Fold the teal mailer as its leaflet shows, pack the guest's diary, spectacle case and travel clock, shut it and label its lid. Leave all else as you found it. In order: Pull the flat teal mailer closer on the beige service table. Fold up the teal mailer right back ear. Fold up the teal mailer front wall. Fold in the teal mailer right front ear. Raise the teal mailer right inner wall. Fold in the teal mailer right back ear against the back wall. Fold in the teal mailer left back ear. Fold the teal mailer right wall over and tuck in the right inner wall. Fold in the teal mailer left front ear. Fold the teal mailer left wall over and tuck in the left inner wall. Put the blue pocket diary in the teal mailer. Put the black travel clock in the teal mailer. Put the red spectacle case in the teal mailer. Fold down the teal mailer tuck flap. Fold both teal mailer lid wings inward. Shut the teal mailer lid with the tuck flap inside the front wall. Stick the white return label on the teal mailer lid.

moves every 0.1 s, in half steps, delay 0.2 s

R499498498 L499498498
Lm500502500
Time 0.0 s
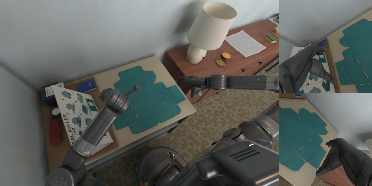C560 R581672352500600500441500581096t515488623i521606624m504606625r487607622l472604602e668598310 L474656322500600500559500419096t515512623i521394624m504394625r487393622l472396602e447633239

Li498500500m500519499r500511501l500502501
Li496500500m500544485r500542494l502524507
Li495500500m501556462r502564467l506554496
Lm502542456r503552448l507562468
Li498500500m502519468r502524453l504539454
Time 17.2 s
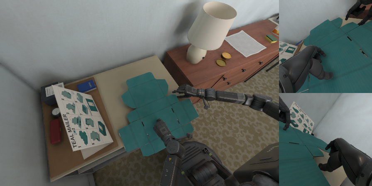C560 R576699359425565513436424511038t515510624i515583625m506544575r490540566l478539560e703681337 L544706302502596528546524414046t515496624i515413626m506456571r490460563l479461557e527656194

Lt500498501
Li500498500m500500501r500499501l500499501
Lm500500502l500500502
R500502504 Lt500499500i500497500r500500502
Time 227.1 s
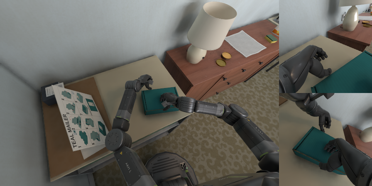C560 R547688333480598493486505599051t515514624i521580625m504580625r488581621l472582609e636663308 L530693375553585505493510401042t515482624i521425625m504425625r488424622l473422609e485656272

R506426493501498502500t500511500i500489500m500488500r500489500l500490500 L498426505499498503500
R519428484505484502500t500502500i500499500m500499500r500495500l500496500 L479424485497488508500
R537442474510472503500t500507498i500496499m500498499r500497500l500497500 L458430465493478516500
R546450469510466504500t500501500i500498500m500498500 L443434456492472518500
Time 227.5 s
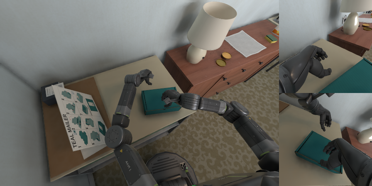C560 R548676332480598492484504599027t515526624i521567625m504567626r488568621l472570609e635659309 L529681377552585505494509401042t515482624i521425625m504425625r488424622l473422609e485651275

R547450468510464504500t500502500m500498500e567482501 L443436454492470518500
R546450471512464504500t501507498i500496499m500497499 L439440456493470520500e456450470
R546450471512464504500t500498500i500501500m500499500 L437444456493472520500e464450474
R546452469510466504500t500504499i500497499m500498499 L435448457492472518500
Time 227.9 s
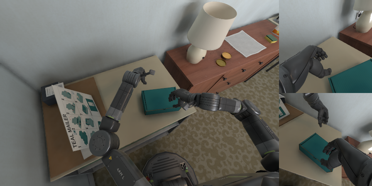C560 R558665326479598496459495591023t515528624i521565625m504566625r488566621l472568609e647655310 L515667368538592510515505401042t515482624i521425625m504425625r488424622l473422609e473641268

R546452469510466504500t499496502i500502501m500500501 L433452456492472518500
R546452469510464504500t500501500i500499500 L430454455493472520500
R542454470510466503500t501508498i500496499m500498499 L427458454494472522500
R527470481507480501500t500499500i500501500m500501500 L425462453494472522500
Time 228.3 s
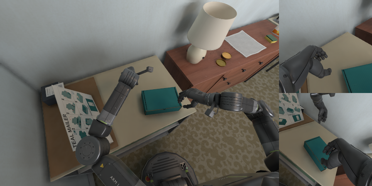C560 R567654319476597498437486577020t515530624i521564625m504565625r488566621l472568609e661651308 L500657359522597512536504407042t515482624i521425625m504425625r488424622l473422609e465632261

Rm500501500 L425466453493472520500e480470471
Rt499494502 L422472452495472519500
L419474449496472521500
L420480446497472520500
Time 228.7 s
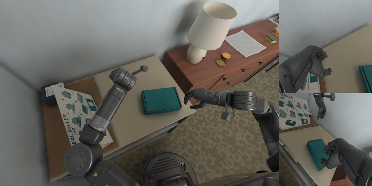C560 R572649316475597500428482567020t515530624i521565625m504566625r488566621l472568609e668649306 L483649349504599511554507416042t515482624i521425625m504425625r488424622l473422609e460626255

L420484446497470520500
L422490445497470520500
L422496445497470520500e483492464
L424504445499472520500
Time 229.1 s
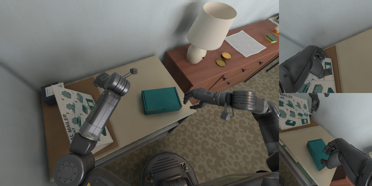C560 R571649316476597499429482568022t515528624i521565625m504566625r488566621l472568609e668649306 L463646338487599508570515430042t515482624i521425625m504425625r488424622l473422609e456623248

L432506448501474519500
L461506466501482513500
hold
hold
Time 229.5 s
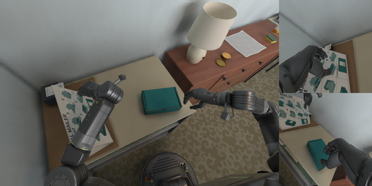C560 R571649316476597499429482568022t515528624i521565625m504566625r488566621l472568609e668649306 L447647326472596504580526445042t515482624i521425625m504425625r488424622l473422609e452623239

hold
hold
hold
R503498497 L501496497
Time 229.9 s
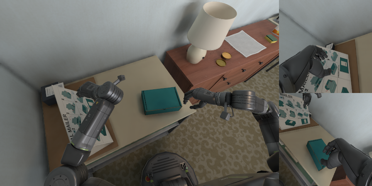C560 R571650317476597499429482568022t515528624i521565625m504566625r488566621l472568609e668649306 L447647326471596504580526446042t515482624i521425625m504425625r488424622l473422609e452624239

R503496497
hold
hold
hold
B502499496
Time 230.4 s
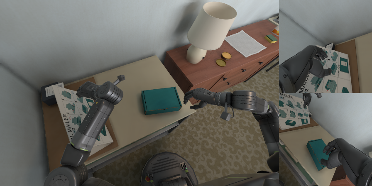C560 R571649316476597499429482568022t515528624i521565625m504566625r488566621l472568609e668649306 L447647326471596504580526446042t515482624i521425625m504425625r488424622l473422609e452624239

B508498485
B516495469
R504502505 L504500505498500501500 B524492454
B530489442
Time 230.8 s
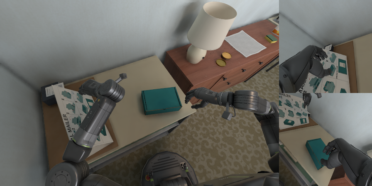C560 R574649318476597501431482570022t515528624i521565625m504566625r488566621l472568609e670649306 L450646331471596505579527444042t515482624i521425625m504425625r488424622l473422609e452624242

B533488435
B534487432
B534488433
B531489438
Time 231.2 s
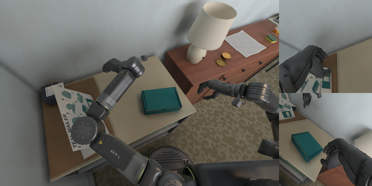C560 R596650333476597504444483581022t515528624i521565625m504566625r488566621l472568609e686649303 L476647369472596509567526431042t515482624i521425625m504425625r488424622l473422609e461623277

B527490448
B520493461
B512496476
hold
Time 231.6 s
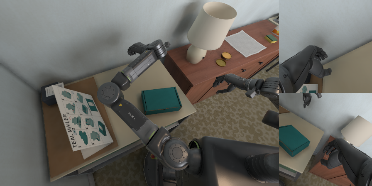C560 R619650343477597509459483590022t515528624i521565625m504566625r488566621l472568609e703649297 L507647399474596514554526420042t515482624i521425625m504425625r488424622l473422609e477623313

R497496493500500500500
hold
hold
hold
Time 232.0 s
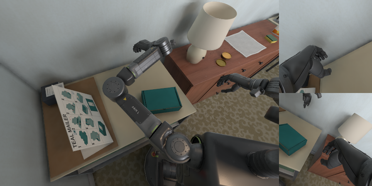C560 R622649342477597509462482591022t515528624i521565625m504566625r488566621l472568609e707649295 L512646401475596515552526419042t515482624i521425625m504425625r488424622l473422609e481623320

R503500503
hold
hold
hold
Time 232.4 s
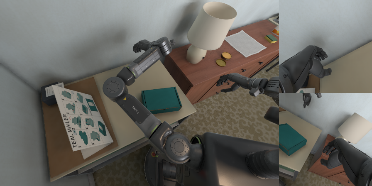C560 R622650344477597509462483591022t515528624i521565625m504566625r488566621l472568609e707649295 L512647402475596515552526419042t515482624i521425625m504425625r488424622l473422609e481624320

hold
R502502499 L502500499
R502514499e497520503 L502512499e506540509
R502530499e494542511 L502530499e509580516
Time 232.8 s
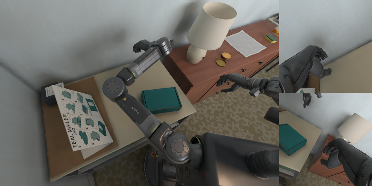C560 R622649343477597509462483591022t515528624i521565625m504566625r488566621l472568609e707649295 L512647402475596515552526419042t515482624i521425625m504425625r488424622l473422609e481623320

R502544499498500501500e495558515 L503548501498500501500e509598518
R501550502e497562514 L503554501e511598517
R502550499e497560514 L502550499e510594515
R501544497e498554516 L500542496e510586513
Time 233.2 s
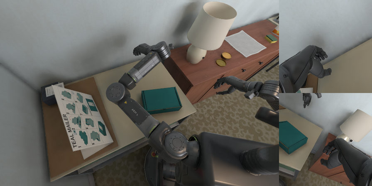C560 R622658344477597508462483591022t515528624i521565625m504566625r488566621l472568609e706657296 L512655403475596514552526418042t515482624i521425625m504425625r488424622l473422609e483637323

R500538496e497550519 L500536496e510582515
R500532496e496546523 L500530496e514582518
R500520496e496538527 L500518496e520578522
R500502496502500499500e495518519 L500500496502500499500e520552518
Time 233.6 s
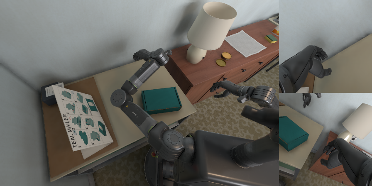C560 R622668344477597508462483591022t515528624i521565625m504566625r488566621l472568609e706669300 L512665402475596514552526418042t515482624i521425625m504425625r488424622l473422609e485657326

Le512520508
hold
hold
hold
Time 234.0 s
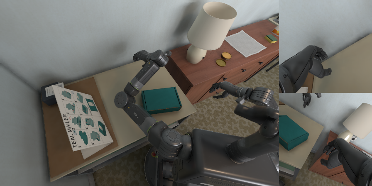C560 R622669343477597509462482591022t515528624i521565625m504566625r488566621l472568609e705674304 L512666402475596515552526419042t515482624i521425625m504425625r488424622l473422609e488668329

Li500499500
Lt500504501i499494501m500505497r500502499
Lt500513502i497484502m500521485r500516492l501508500
Lt500523500i495476500m501528469r502532474l504525491
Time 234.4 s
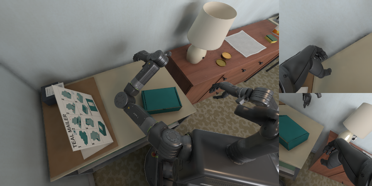C560 R622669343477597509462483591022t515528624i521565625m504566625r488566621l472568609e705674304 L512666402475596515552526419042t515482624i521425625m504425625r488424622l473422609e488668329

Lt500525498i495478498m502524456r502532456l506537471
Li497485496m502512468r503518455l504529457
Lt500510498m501501483l503514464
Lm500500493r500500488l501502479
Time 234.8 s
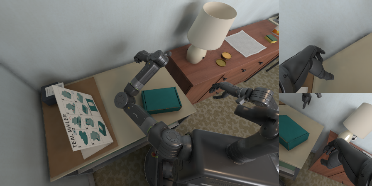C560 R622669343477597509462483591022t515528624i521565625m504566625r488566621l472568609e705674304 L512666402475596515552526419064t515506624i516399625m506455586r490459586l477455590e488668329

Lr500499497
Lt500499500i499500500r500500498l500499496
L477506503500494504500t500494501i499505500r500500499
L439522509502484510500t500489501i499511500
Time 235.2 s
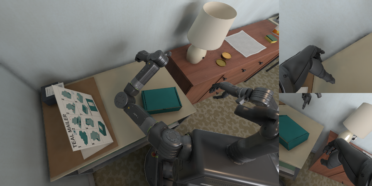C560 R622669343477597509462483591022t515528624i521565625m504566625r488566621l472568609e705674304 L512666402475596515552526419070t515513623i516399625m506456575r490460567l479461561e488668329

L414530515503480514500t500485501i500511500
L405530515504478516500t500486501i500511500
L403526511504478516500t500487500i500512500
L403522505504478516500t500487500i500511500
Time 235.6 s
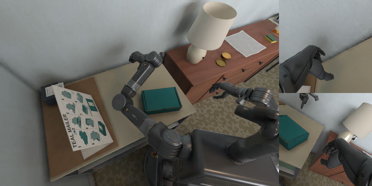C560 R622669343477597509462483591022t515528624i521565625m504566625r488566621l472568609e705674304 L498671405466593513558531425051t515499624i515410625m506456575r490460566l478461560e485669326

L404516498503478514500t500489500i500511500e478492477
L405510493503478514500t500489500i500505500e478490477
L404504487503480514500t500497500i500505500e478488477
L402502481502480514500t500498500i500503500
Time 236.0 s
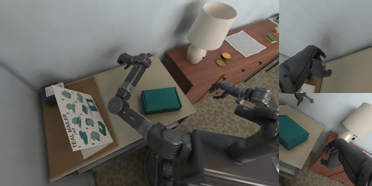C560 R622669343477597509462483591022t515528624i521565625m504566625r488566621l472568609e705674304 L476676406455589508567539437030t515485625i515423626m506456574r490460566l478461560e480669320

L402498477503480514500t500501500i500502500
L407494473503480514500t501495499i501506499m500500499r500500499l501500499
L407492466503480514500t500498500i500501500m501500500r500500501l501500500
L408492464503482514500t500495499i500505499m500500499r500500499
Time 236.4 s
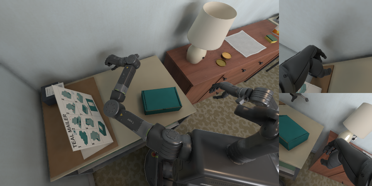C560 R622669343477597509462483591022t515528624i521565625m504566625r488566621l472568609e705674304 L453677402445584502571547448025t515482625i515426626m506456574r490460566l478461560e475666315

L407490462503482514500t500500501i500498500m500500501r500500501
L411490461503480512500i500499500
L412490458503480512500t500501500
L412490453502480514500
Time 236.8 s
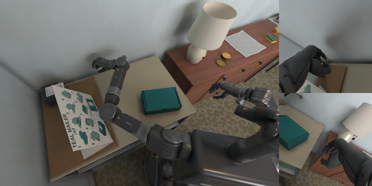C560 R622669343477597509462483591022t515528624i521565625m504566625r488566621l472568609e705674303 L432675394438578495573556460020t515478624i516429625m506456574r490460566l479461559e470664309

L413490451503482514500
L413492449503482514500
L414490448503480512500
L416490448503480512500
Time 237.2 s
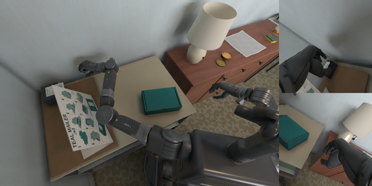C560 R622669343477597509462483591022t515528624i521565625m504566625r488566621l472568609e705674303 L412674384432572487572563471022t515479624i515428625m506456575r490460566l479461560e468662304

L416490448503482514500
L416490446502482514500
L438492458502486510500
L475496482501494504500
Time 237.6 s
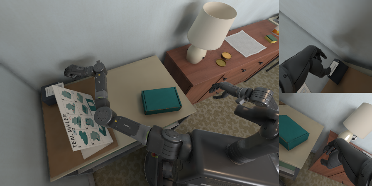C560 R622669343477597509462483591022t515528624i521565625m504566625r488566621l472568609e705674303 L393672373428566478569570483022t515479624i515428625m506456575r490460566l479461560e466660302

L499496496
hold
R503498497
hold
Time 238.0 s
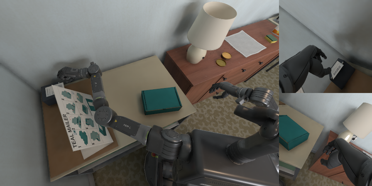C560 R622669343477597509462483591022t515528624i521565625m504566625r488566621l472568609e705674303 L387672369427564475568572486022t515479624i515428625m506456575r490460566l479461560e466661302

hold
L502496499e501494502
hold
hold
hold
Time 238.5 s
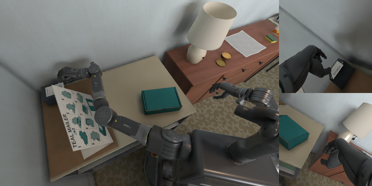C560 R622669343477597509462483591022t515528624i521565625m504566625r488566621l472568609e705674303 L387672369427564475568572486022t515479624i515428625m506456575r490460566l479461560e466660303

L504500499499500503500
L511514500499504513500t500495500i500504500
L520528501499506524500
L521536498497508529500i500504500
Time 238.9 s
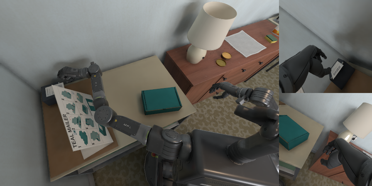C560 R622669343477597509462483591022t515528624i521565625m504566625r488566621l472568609e705674303 L387672369427563475567573486022t515479624i515428625m506456575r490460566l479461560e466660303

L522536500497508529500t500497500i500504500
L522536502497508529500t500497500i500504500
L520536501498506527500t500497499i500504499m500500499r500500499
L499532496498504516500t500499500i500501500
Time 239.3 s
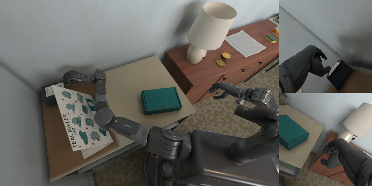C560 R622669343477597509462483591022t515528624i521565625m504566625r488566621l472568609e705674303 L391679370414546478550584481015t515474624i516432625m506456575r490460566l479461560e466663300

L476528494t500498500i500503500
R501498497 L460514492t501492498i501509498m500500498r500500498l500500498
L457502494t500501500i499500500m500500501r500500501l500501500
L465496493t499502501m500500501r500500501
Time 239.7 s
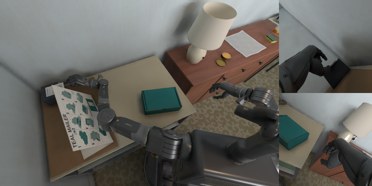C560 R622669343477597509462483591022t515528624i521565625m504566625r488566621l472568609e705674303 L390687370408535480539590478011t515471624i516435625m506456574r490460566l479461560e468668301

L476496494l500500501
L481496497
L483496496
hold
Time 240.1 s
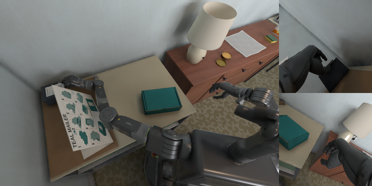C560 R622669343477597509462483591022t515528624i521565625m504566625r488566621l472568609e705674303 L382687369408535480539590478010t515471624i515436625m506456574r490460566l479461560e469670304

L499496496
hold
hold
hold
hold
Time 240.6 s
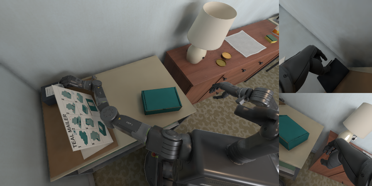C560 R622669343477597509462483591022t515528624i521565625m504566625r488566621l472568609e705674303 L379687369408535480539590478011t515472625i515436625m506456574r490460566l479461560e470670305

Lt500494500i500504500
hold
Lt500494500i500504500
Lt500494500i500505500
Lt500495500
Lt500495500i500505500
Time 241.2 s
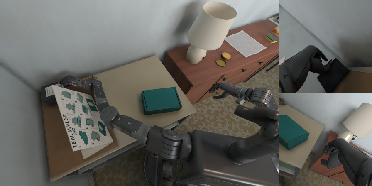C560 R622669343477597509462483591022t515528624i521565625m504566625r488566621l472568609e705674303 L379687369408535480539590478003t515466625i516440625m506456574r490460566l479461560e470670305

Lt500494500i500505500
Li501505500
Lt500498499
Lt501492497i501507497m500500499r500500499l500500499
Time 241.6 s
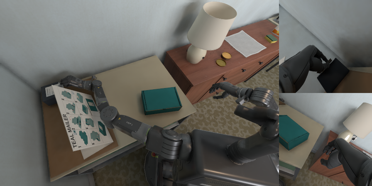C560 R622669343477597509462483591022t515528624i521565625m504566625r488566621l472568609e705674303 L379687369408535480539590478000t515460625i516445626m506456574r490460566l479461560e470670305

Lt501485494i502513494m500500497r500500497l500500497
Lt502481492i503516492l501500497
Lt502482493m500500497r500500497
Li503517493m500500497r500500497l501499498
